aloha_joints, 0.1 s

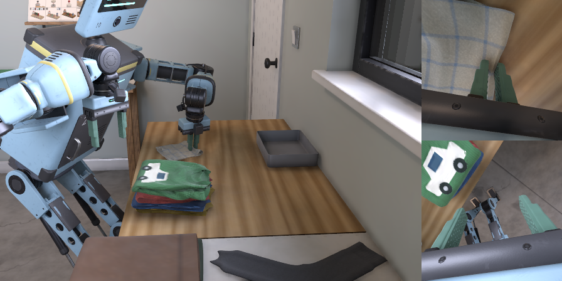R joints 133 71 -75 134 -67 107 -93, 341 -299 221, -1 -1 -100, -34 -94 1, 79. L joints 105 43 -87 122 -97 98 36, 389 185 16, -13 13 -98, 69 73 0, 12. Torso joints 364. Base. Camera 920 -1174 602, -30 88 -36, 95 32 0
[1.838, 0.744, -1.518, 2.129, -1.694, 1.715, 0.633, 0.11, 2.318, 1.234, -1.304, 2.342, -1.171, 1.860, -1.620, 0.71, 0.364, 0.000, 0.000, 0.000]

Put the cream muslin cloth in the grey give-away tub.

[1.834, 0.740, -1.521, 2.132, -1.699, 1.713, 0.639, 0.08, 2.318, 1.234, -1.304, 2.342, -1.171, 1.860, -1.620, 0.71, 0.364, 0.000, 0.000, 0.000]
